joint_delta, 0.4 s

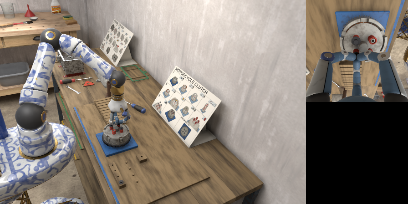R joints -54 44 -78 121 51 60 166, 434 -42 119, 0 0 -100, -79 61 0, 4, tips 0 -12 133, 8 4 133, -8 4 133. Torso joints 535. Base. Camera -36 -923 919, 51 66 -56, 82 -57 7

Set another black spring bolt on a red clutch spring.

R498502499500501501506496t500502499i498498498m503498498 B500500500
